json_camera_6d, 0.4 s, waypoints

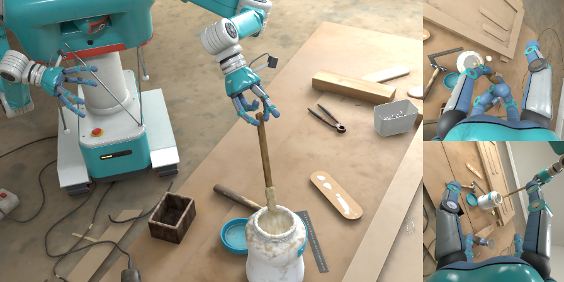R -349 -138 1423, 94 32 11, -4 43 -90, 126, tips 0 -73 123, 72 0 123, 0 72 123, -72 0 123. L 113 -52 1195, 45 89 7, 42 -14 -90, 42, tips 0 73 123, 15 0 124, 0 17 79, -11 0 123. Camera 1330, -8 -77 -64
{"right": {"position": [-0.349, -0.138, 1.423], "rotation": [0.339, -0.845, -0.414, -0.038, 0.427, -0.903], "gripper": 0.126, "thumb": [0.000, -0.073, 0.123], "index": [0.072, 0.000, 0.123], "middle": [0.000, 0.072, 0.123], "ring": [-0.072, 0.000, 0.123]}, "left": {"position": [0.113, -0.052, 1.195], "rotation": [0.792, -0.431, 0.432, 0.416, -0.136, -0.899], "gripper": 0.042, "thumb": [0.000, 0.073, 0.123], "index": [0.015, 0.000, 0.124], "middle": [0.000, 0.017, 0.079], "ring": [-0.011, 0.000, 0.123]}}

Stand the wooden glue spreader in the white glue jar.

{"right": {"position": [-0.349, -0.138, 1.424], "rotation": [0.339, -0.845, -0.413, -0.039, 0.426, -0.904], "gripper": 0.126, "thumb": [0.000, -0.073, 0.123], "index": [0.072, 0.000, 0.123], "middle": [0.000, 0.072, 0.123], "ring": [-0.072, 0.000, 0.123]}, "left": {"position": [0.118, -0.047, 1.197], "rotation": [0.792, -0.431, 0.432, 0.416, -0.137, -0.899], "gripper": 0.042, "thumb": [0.000, 0.073, 0.123], "index": [0.001, 0.000, 0.118], "middle": [0.000, 0.017, 0.079], "ring": [0.002, 0.000, 0.116]}}
